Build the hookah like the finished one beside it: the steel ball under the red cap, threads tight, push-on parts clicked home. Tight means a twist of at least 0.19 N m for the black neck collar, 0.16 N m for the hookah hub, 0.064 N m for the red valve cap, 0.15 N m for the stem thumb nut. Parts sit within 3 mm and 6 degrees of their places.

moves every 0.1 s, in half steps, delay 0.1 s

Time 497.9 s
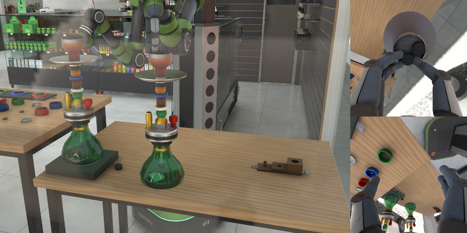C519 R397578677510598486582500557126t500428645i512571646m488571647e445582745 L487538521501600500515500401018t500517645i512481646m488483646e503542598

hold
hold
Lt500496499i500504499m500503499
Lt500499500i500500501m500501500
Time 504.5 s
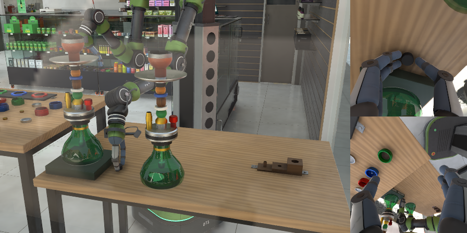C519 R397578677510598486582500557126t500428645i512571646m488571647e445582745 L451643542500600500498500400023t500519646i512479647m488480647e498568630

Lt500494500i500505500m500505500
Lt500499500i500505500m500502500
Lt500496498i500502499m500502499
Lt500493497i500504498m500505498
Lt500489496i500506498m500507498
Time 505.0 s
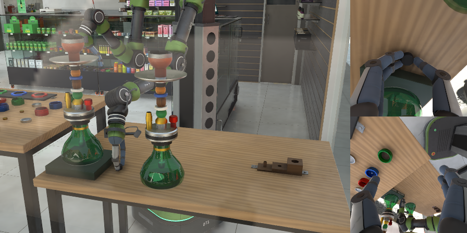C519 R397578677510598486582500557126t500428645i512571646m488571647e445582745 L451643542500600500498500400020t500518646i512481647m488481647e498568630

Lt500491497m500507498
Li500507498
Lm500508498
hold
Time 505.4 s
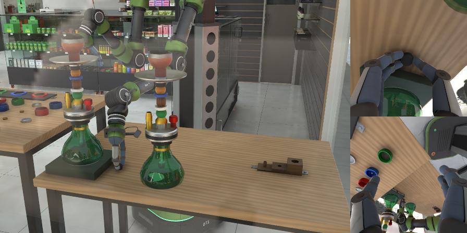C519 R397578677510598486582500557126t500428645i512571646m488571647e445582745 L451643542500600500498500400018t500517645i512481647m488481647e498568630

hold
L501492502
L501486502
L504466502
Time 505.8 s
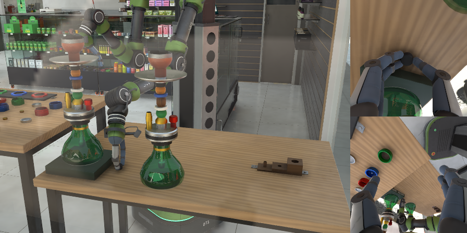C519 R397578677510598486582500557126t500428645i512571646m488571647e445582745 L451642542500600500498500400018t500517645i512481647m488481647e498569631

L506446505
L514418510499498498500
L521398512499496498500
L527380515499494498500
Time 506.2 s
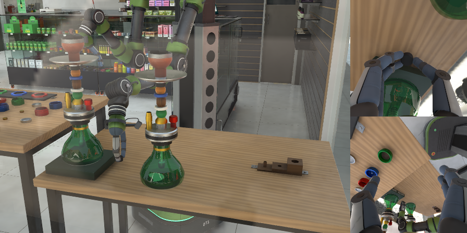C519 R397578677510598486582500557126t500428645i512571646m488571647e445582745 L454628543501600499499499400018t500517645i512481647m488481647e500571634

L532370519500494500500
L534366521500492500500
L534364521502492499500
L534364521501492497500
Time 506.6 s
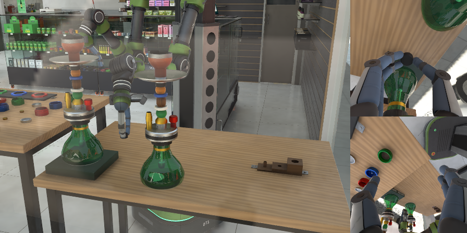C519 R397578677510598486582500557126t500428645i512571646m488571647e445582745 L459606546500600499504499400018t500517645i512481647m488481647e503572636

L535362519501492497500
L536362521499492498500
L536362521500492500500
L535362519502492499500
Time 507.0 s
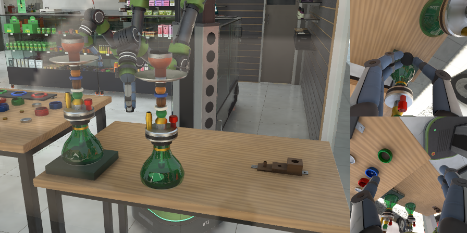C519 R397578677510598486582500557126t500428645i512571646m488571647e445582745 L465583549501600498508498400018t500517645i512481647m488481647e502571633

L534364518502492499500
L534364511501492497500
L534368501501492497500
L537370484502488499500
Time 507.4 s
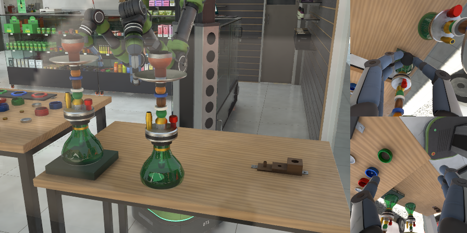C519 R397578677510598486582500557126t500428645i512571646m488571647e445582745 L471560551502600498513498401018t500517645i512481647m488481647e499565625

L539374468500486500500
L542380454500486500500
L545390442500486500500
L556408433500488500500
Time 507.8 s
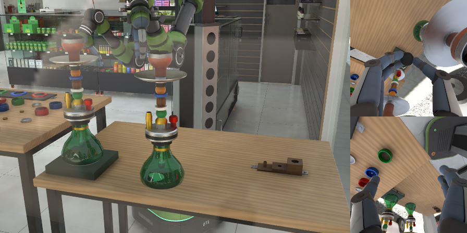C519 R397578677510598486582500557126t500428645i512571646m488571647e445582745 L478541542502600499521499402018t500517645i512481647m488481647e496554611

L564428424501492502500
L570452422
L568472426501500502500
L554486444
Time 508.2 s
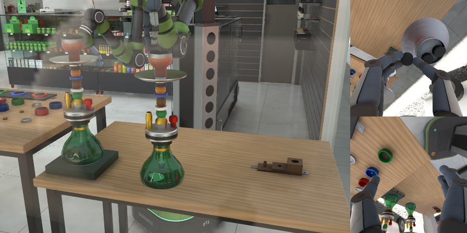C519 R397578677510598486582500557126t500428645i512571646m488571647e445582745 L488533530501600500524500403018t500517645i512481647m488481647e501543600

L536492463
L518494480498502501500
L510494493
L504496499
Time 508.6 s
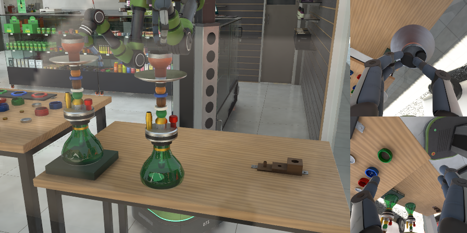C519 R397578677510598486582500557126t500428645i512571646m488571647e445582745 L493532525500600500523500403018t500517645i512481647m488481647e504541597

L503498501
L501498502
hold
hold
hold
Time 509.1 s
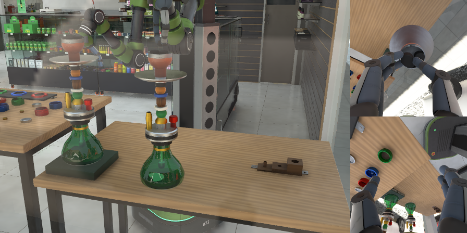C519 R397578677510598486582500557126t500428645i512571646m488571647e445582745 L493532525500600500523500403018t500517645i512481647m488481647e505541597

hold
hold
L499498506
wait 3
L501498504500494500500
L502498503500488500500
L502498503500476500500
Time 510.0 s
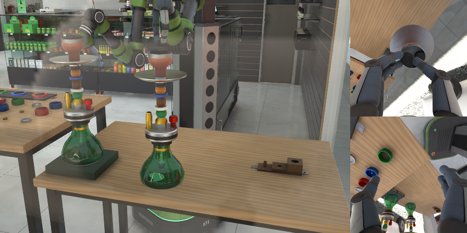C519 R397578677510598486582500557126t500428645i512571646m488571647e445582745 L493532525500600500525500403018t500517645i512481647m488481647e504541597

L505498504500466500500
L505498504500458500500
L506500505500454500500
L503506505500458500500
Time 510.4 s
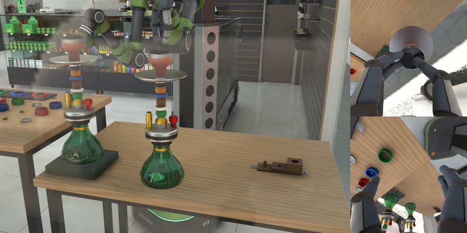C519 R397578677510598486582500557126t500428645i512571646m488571647e445582745 L494533525500600500546500411018t500517645i512481647m488481647e503540597

L503512505500464500500t500493498i500508497m500508497
L503518505500476500500
L502522503500486500500
L501520504
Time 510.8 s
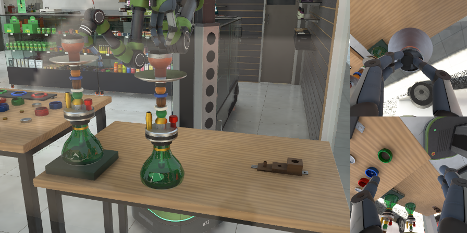C519 R397578677510598486582500557126t500428645i512571646m488571647e445582745 L494535525500600500560500420018t500517646i512482646m488482646e502541597

L499514503
hold
L499502503
hold
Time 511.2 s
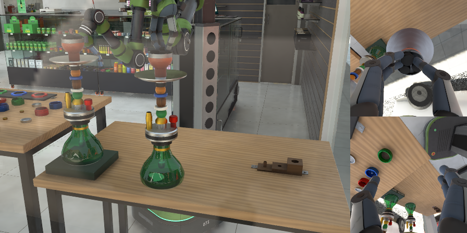C519 R397578677510598486582500557126t500428645i512571646m488571647e445582745 L494538525500600501561500421018t500517646i512482646m488482646e502542598

L501498504
hold
hold
Lt500496499i500503499m500504499
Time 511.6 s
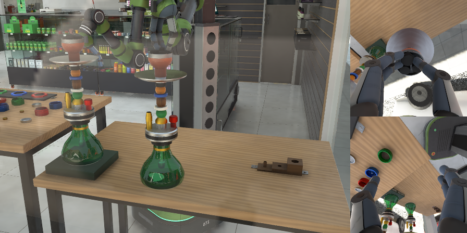C519 R397578677510598486582500557126t500428645i512571646m488571647e445582745 L494538525500600501561500421018t500517646i512482646m488482646e502542598

Lt500499500i500501500m500500501
L502490503t500501500i500498500m500498500
L504480502t500503500i500497500m500497500
L515466497t500503499i500497499m500497499
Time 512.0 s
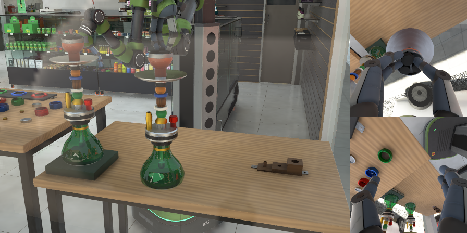C519 R397578677510598486582500557126t500428645i512571646m488571647e445582745 L494537525500600501561500421022t500519646i512480646m488480647e502541598

L531458488i500498500
L557452478t500503500i500499500m500499500
L581450466t500502500i500500501
L601454457
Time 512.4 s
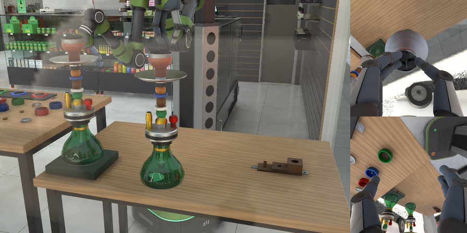C519 R397578677510598486582500557126t500428645i512571646m488571647e445582745 L502530521500600501561501421027t500522646i512478646m488478647e506536593

L611458453
L608462455
L595468461
L572474470
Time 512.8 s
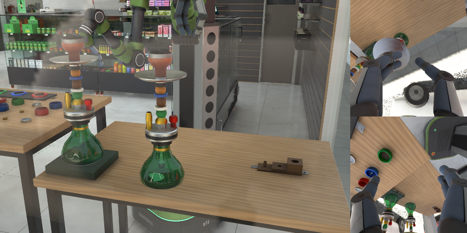C519 R397578677510598486582500557126t500428645i512571646m488571647e445582745 L518524514500600501561501421027t500523646i512478647m488478647e516528587

L550482480
L528488491
hold
hold
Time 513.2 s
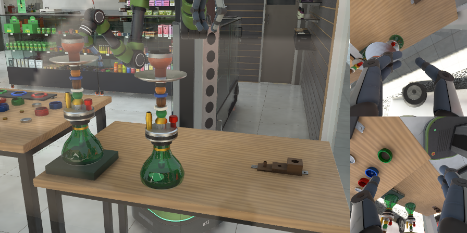C519 R397578677510598486582500557126t500428645i512571646m488571647e445582745 L526521510500600501561501421027t500523646i512478647m488478647e520525586

hold
hold
hold
hold
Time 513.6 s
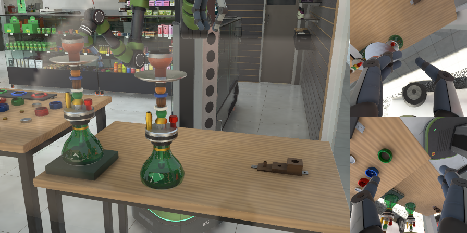C519 R397578677510598486582500557126t500428645i512571646m488571647e445582745 L527521510500600501561500421027t500523646i512478647m488478647e520525586

hold
hold
hold
hold
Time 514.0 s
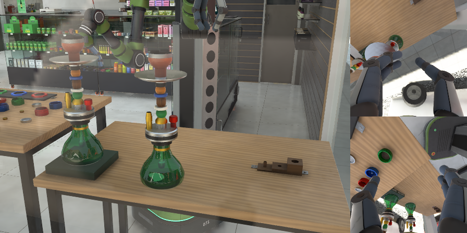C519 R397578677510598486582500557126t500428645i512571646m488571647e445582745 L527521510500600501561500421027t500523646i512478647m488478647e520525586

done
